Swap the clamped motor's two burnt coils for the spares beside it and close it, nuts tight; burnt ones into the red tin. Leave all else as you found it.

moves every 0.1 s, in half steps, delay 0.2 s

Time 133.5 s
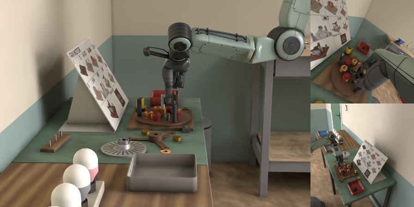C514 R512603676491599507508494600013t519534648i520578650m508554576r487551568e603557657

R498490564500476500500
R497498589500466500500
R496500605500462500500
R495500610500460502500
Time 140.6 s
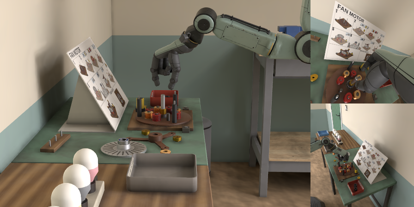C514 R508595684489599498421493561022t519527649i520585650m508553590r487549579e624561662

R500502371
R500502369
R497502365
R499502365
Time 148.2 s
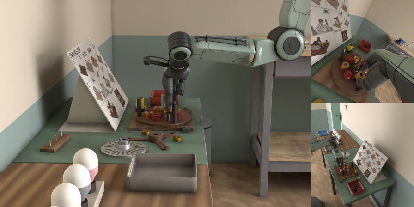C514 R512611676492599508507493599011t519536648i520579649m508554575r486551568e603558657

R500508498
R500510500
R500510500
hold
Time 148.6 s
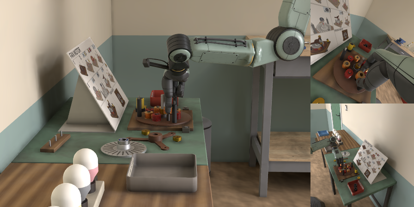C514 R512613675492599508507493599011t519536648i520579649m508554575r486551568e603557657

hold
hold
R500512500
R500522500
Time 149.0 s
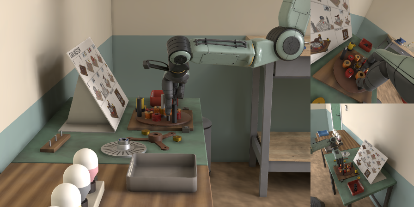C514 R512614675492599508507493599011t519536648i520579649m508554575r486551568e603557657

R500522500
R500518500
R500510500
hold
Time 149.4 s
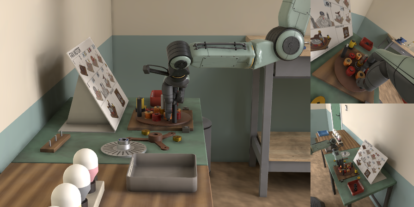C514 R512618675492599508507493599011t519536648i520579649m508554575r486551568e602557657

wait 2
Rt501507499i501493499
Rt500499500i500499500
Ri500501500
hold
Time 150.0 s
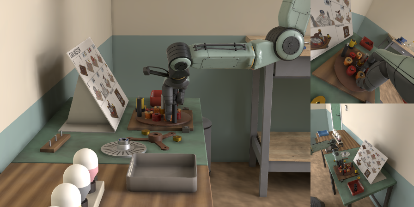C514 R512619675492599508507493599012t519535648i520579650m508554575r486551568e602557657

Rt500500499i500501500
Rt500499500
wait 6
R500494500
R500482500
R500464500
R500446500t501499500m500499503r500499502
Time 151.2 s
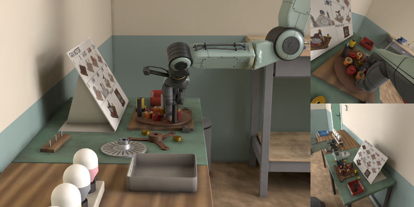C514 R512618675492599508507493599016t519533648i520581650m508554575r486551568e602557657

R500434500t501498500m500498508r500499506
R500426500i500501500m500499510r501497508
R500432500500502500500t500498500m500498505r501498508
R498448500m500499504r500499506
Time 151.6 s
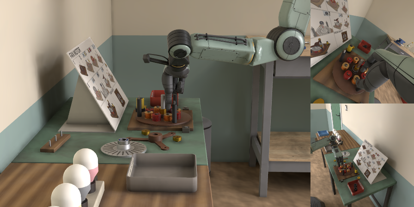C514 R512607675492599508507493599016t520532648i520581650m508553579r486550570e603557657

R498470500m500500503
Rm500502504
R500498500m500501502r500500501
Rm499501502
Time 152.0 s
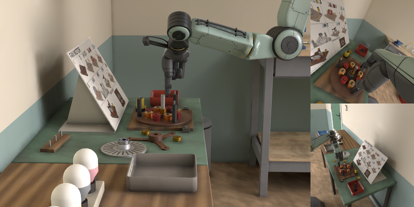C514 R512596675492599507508493599017t520530648i520582650m508551586r486548579e601557656

hold
Rt500499501i500502501m500500502
Rt500490502i500513502m500501511
Rt500475502i503526502m499511537
Rt500466500i507534499m498544555
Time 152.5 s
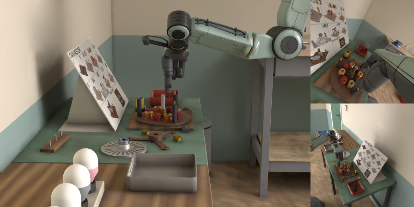C514 R512595675492599508508493599019t519530649i520583650m508552589r486548580e601557656

Rt500468497i507525498m499568545
Ri507516497m502550521
Rm502531502
Rm501513499
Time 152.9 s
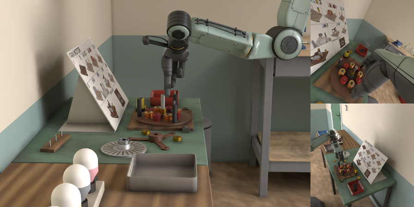C514 R511596675492599508508493599092t519495650i526619651m506594647r486548580e601557656

Rm500508499
Rt500503501i500494501m500493500
R500498500t500506501i500491501m500488500
R496496491500494500500t500509501i500489500m500488500
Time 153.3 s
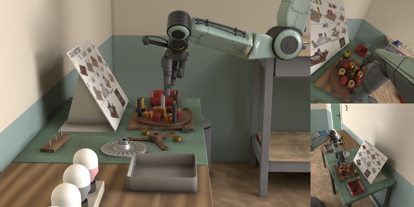C514 R512596675492599508508493599115t519487647i530626649m508625650r486548580e601557656

R487498476500486500500t500510500i500490500m500490500
R474500455500474498500t500510500i500490500m500490500
R460500431499458496500t500511500i500490500m500490500
R451500415499448494500t500511500i501490500m500490500
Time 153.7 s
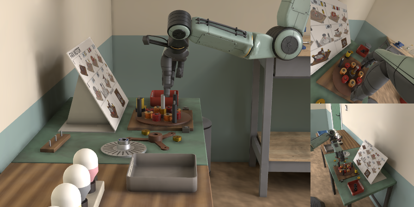C514 R510595673492599507503493600095t519497649i530612650m508611650r486548580e601557656

R444500404499442494500t500511500i501490500m500490500
R438498397499438496500t500511500i500490500m500495500
R438500393497436497500t500509500i500495500m500495500
R438498395497436495500t500503500i500496500
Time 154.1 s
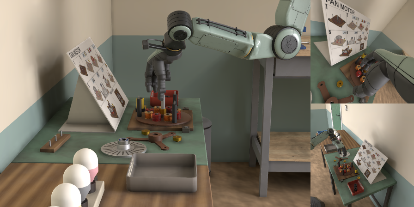C514 R498595652494600504460494592065t519512649i531597650m508596650r486548580e597555650

R441498398497438495500t500503500
R442502404497442497500t500501500i500497500
R445512410497446497500t501507499i499496499m500496499r500500497
R457532427498456498500t500500499i499500500m501500500r501500500
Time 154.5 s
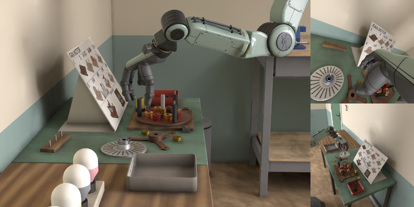C514 R487595631498600502426497567055t519518649i531592650m508593650r486548580e591553646

R473558453498472500500t500499500i500502500r500500501
R487566476498486500500
R494554493496494501500t500500501
R498534500m499500500
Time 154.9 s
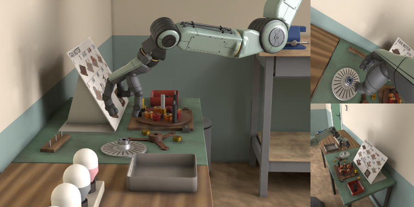C514 R477605615501600501408500539053t520520648i530592650m509592650r487548580e584549642

hold
hold
R500500500
hold
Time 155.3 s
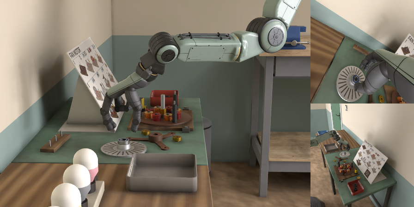C514 R477611614500600500407500538053t520520649i531592650m508593650r486548580e585549642

hold
hold
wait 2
R502516502
R502534502
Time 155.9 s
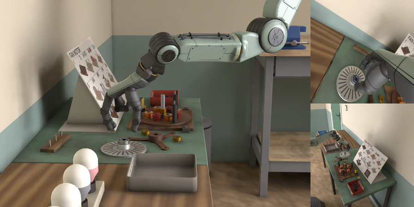C514 R477611614500600499407500538053t520520649i531592650m508593650r486548580e585549642

R502546500
R500546500
R500538500
R500524500
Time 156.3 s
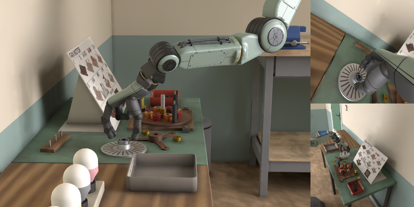C514 R477619614500600500407500538053t520520649i531592650m508593650r486548580e584549642

R502512500
hold
hold
hold
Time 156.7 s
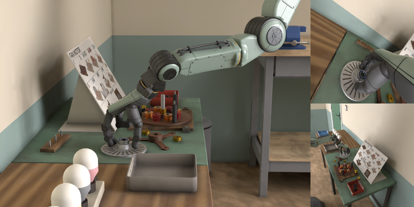C514 R477624614500600499407500538053t520520649i531592650m508593650r486548580e583548642

Rt500502500i500498500m500498500
Rt500506500i500495500m500495500
hold
Rt500505500i500495500m500495500
Rt500505500i500495500m500495500
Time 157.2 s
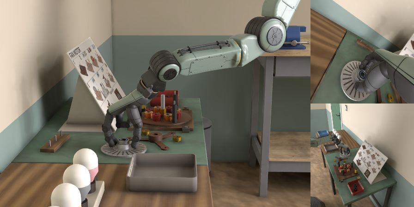C514 R477623614500600499407500538046t520524649i531589650m508589650r486548580e584548642

Rt500505500i500495500m500495500
Rt500505500i500495500m500495500
Rt500500499i500495500m500495500
Ri500495500m500495500
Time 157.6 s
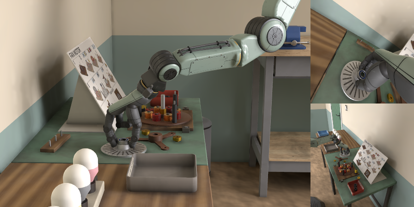C514 R477623614500600499407500538034t520529649i531582650m508582650r486548580e584548642

Rt500506499i500498500m500499500
Rt501515498i499497499m500498499r500500497
Rt502522495i499494498m500495497r500500496
Rt502521494i499491497m500492496
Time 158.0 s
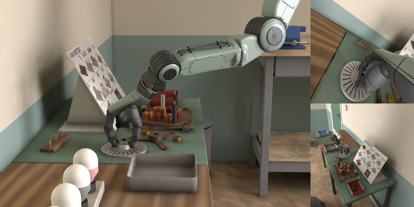C514 R477623614500600499407500538032t520529649i531580650m508580650r486548580e584548642

Ri499489497m500490497r500500497
R498496500t501519495m500490497r500500497
R498486500r500500497
R500472500r500501497
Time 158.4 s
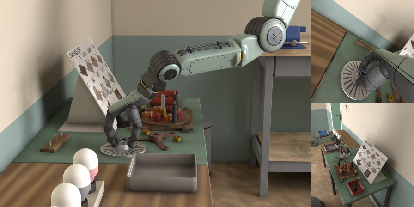C514 R477624614500600500407500538030t520532648i531581650m508580650r486549575e584548642

R500448500r500501497
R500424502
R501402506r500501497
R508394519
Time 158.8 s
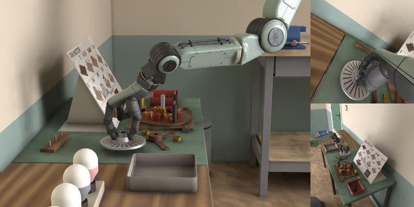C514 R477615614500600499407500538030t520532648i531581650m508580650r486550571e585549642

R521412549
R532438581r500501498
R541466604502502500500
R546486615
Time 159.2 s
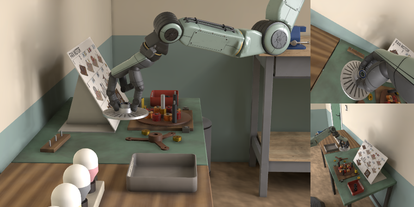C514 R480596622500600499407500538030t520532648i531581650m508580650r486550569e588551645

R550498618
R551500620500502498500
R549500622
R549498620
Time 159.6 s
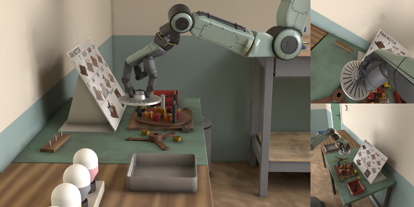C514 R491593647500600500408500539030t520532648i531581650m508580650r486551567e600557655

R548498618502502500500
R547498613
R539498592
R527500568
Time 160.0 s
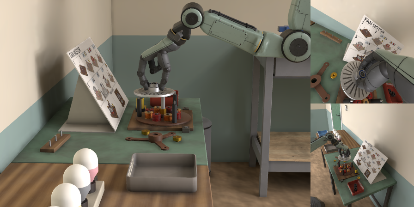C514 R501593674500600499408500540030t520532648i531581650m508580650r486551567e612560662

R518512543t503519495i498489497
R509522523
R504516507
hold
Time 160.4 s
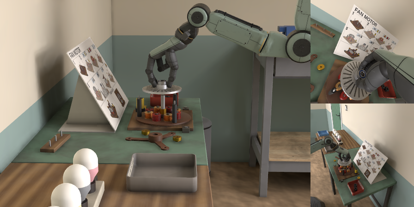C514 R507595688500600499408500540030t520532649i531581650m508580650r486551567e618560664

hold
hold
hold
hold
R502504500
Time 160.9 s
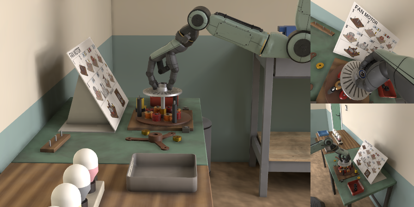C514 R507597688500600500408500540030t521532649i531581650m508580650r486551567e618560664

R502510500
R502512500t500519495
R502508500
R502504500
R500500500
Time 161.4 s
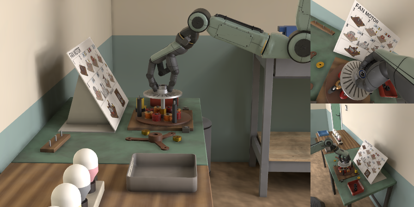C514 R507599688500600500408500540030t521532649i531581650m508580650r486551567e619560664

hold
hold
R500512500
R500528500
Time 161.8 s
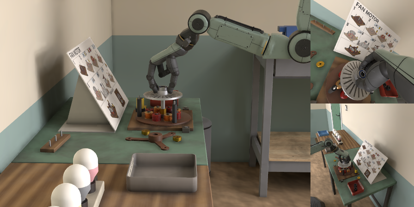C514 R508600688500600500408500540030t520532649i531581650m508580650r486551567e619560663

R502534500
R500532500
R500530500
R500524500
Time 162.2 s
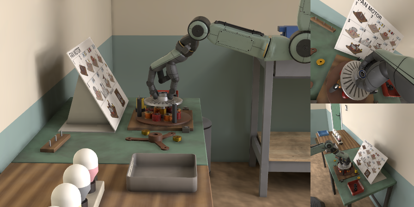C514 R508606688501600500408501540030t520532649i531581650m508580650r486551567e620561663

R500512500
hold
hold
hold
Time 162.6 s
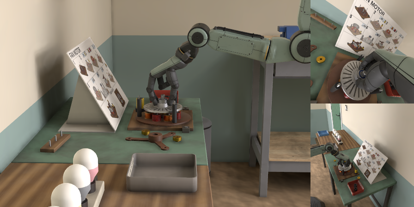C514 R507611688500600500408500540030t520532649i531581650m508580650r486551567e621561663

hold
hold
R500496502
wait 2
R500500500t501514497i499492498m500493497
Rt500505499i500497499m500498499
R500498500t500499500i500501500m500501500
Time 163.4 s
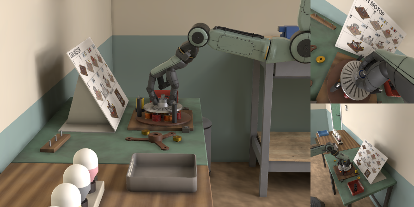C514 R507611688500600500408500540030t520532649i531581650m508580650r486551567e621561663

hold
Ri500501500m500501500
Rt500500499i500501500m500501500
Rt500497500i500503500m500503500
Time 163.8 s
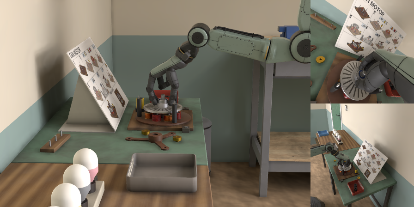C514 R507611688500600500408500540033t520529649i531583650m508582650r486551567e621561663

Rt500493500i500506500m500507500r500499504
Rt500491500i500509500m500509500r500497507
Rt500492500i500508500m500509500r500497508
Rr500499507
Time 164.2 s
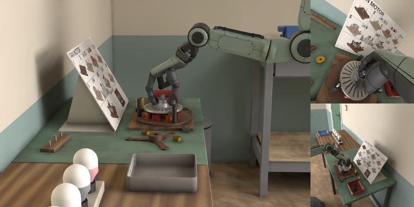C514 R507610688500600500408500540043t520525649i531588650m508587650r486550569e621561663

Rr500500505
hold
Rr500500502
hold
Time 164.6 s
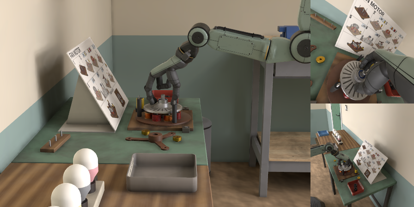C514 R507611688500600500408500540056t520519649i531594650m508594650r486548578e621561663

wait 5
R500496500
R500488500
R500476500
R500456500
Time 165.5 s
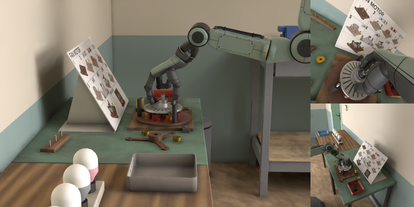C514 R507610688500600500408500540056t520518649i531594650m508594650r486548580e621561663

R500440498
R498444492500502500500
R498456482
R495474460500502500500
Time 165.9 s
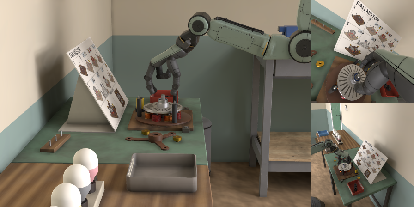C514 R507599688500600500408500540056t520518649i531594650m508594650r486548580e620560663

R490492437500504500500
R486500409500506498500
R483500387500508498500
R484500379500508500500
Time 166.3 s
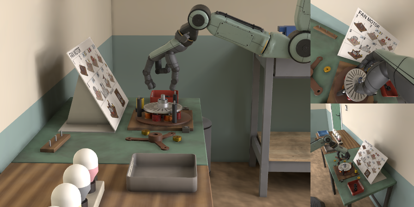C514 R505595674500600500410500543056t520518649i531594650m508594650r486548580e618560662

R484502381498508500500
R483510387498508500500
R484520397498506500500
R490546426498504498500
